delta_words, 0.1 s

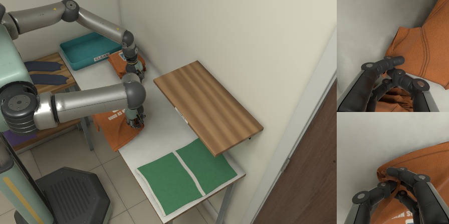R -148 1333 992, 6 100 3, -85 6 -52, 0, tips 0 -1 140, 23 -2 142, 0 15 148, -23 -3 141. L -166 1321 1276, 8 100 4, -85 9 -52, 0, tips 0 -3 141, 23 11 140, 0 -16 150, -23 9 141. Base. Camera 2130, 1 78 62, 100 -1 0

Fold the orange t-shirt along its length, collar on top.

R right 5 down 5 away 4 tipaway 1 tipright 1t500514491i500498499m500479492r500499500 L right 10 down 8 away 6 ccw 1t500484489i500501499m500526489r500500500 B500500500
